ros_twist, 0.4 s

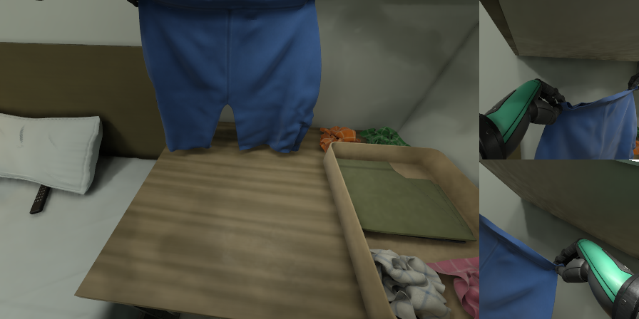R 675 -156 1252, 63 34 -70, 68 20 71, 0, tips 13 49 122, 22 55 126, 3 59 127, -12 48 121, -28 50 109. L 690 208 1250, 28 -79 -55, -81 12 -58, 0, tips 13 -51 120, 26 -55 125, 3 -58 126, -13 -51 122, -27 -53 110. Base. Head 0 35. Camera 154 0 1275, 72 0 -70, 0 -100 0

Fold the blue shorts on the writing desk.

right_twist: {linear: {x: -0.103, y: 0.004, z: -0.032}, angular: {x: -0.07, y: 0.19, z: -0.01}}
right_gripper: {position: 0.000}
right_thumb: {thumb_x: 0.004, thumb_y: 0.022, thumb_z: -0.016}
right_index: {index_x: 0.000, index_y: -0.013, index_z: -0.008}
right_middle: {middle_x: 0.001, middle_y: -0.007, middle_z: -0.003}
right_ring: {ring_x: 0.000, ring_y: 0.000, ring_z: 0.000}
right_little: {little_x: 0.000, little_y: 0.000, little_z: 0.000}
left_twist: {linear: {x: -0.096, y: 0.003, z: -0.031}, angular: {x: 0.04, y: 0.00, z: -0.09}}
left_gripper: {position: 0.000}
left_thumb: {thumb_x: 0.000, thumb_y: 0.000, thumb_z: 0.000}
left_index: {index_x: 0.000, index_y: 0.000, index_z: 0.000}
left_middle: {middle_x: 0.000, middle_y: 0.000, middle_z: 0.000}
left_ring: {ring_x: 0.000, ring_y: 0.000, ring_z: 0.000}
left_little: {little_x: 0.000, little_y: 0.000, little_z: 0.000}
cmd_vel: {linear: {x: 0.000, y: 0.000}, angular: {z: 0.000}}
head: {pan: 0.00, tilt: 0.00}
